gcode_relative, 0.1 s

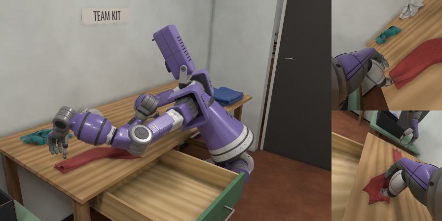R 335 278 850, 0 0 -100, 74 67 0, 40, tips 15 19 124, 21 74 125, 4 74 125, -13 75 121. L 577 469 881, 0 0 -100, -82 58 0, 40, tips 15 -19 124, 21 -74 126, 4 -74 125, -13 -74 121. Base. Camera -69 1446 1491, 19 -92 -35, -98 -21 3

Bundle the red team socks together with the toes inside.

T1 G91 G1 X0.0 Y0.0 Z0.0 A0.0 B0.1 C-3.9 S39.9
T2 G91 G1 X0.0 Y0.0 Z0.0 A0.0 B0.1 C0.4 S40.1
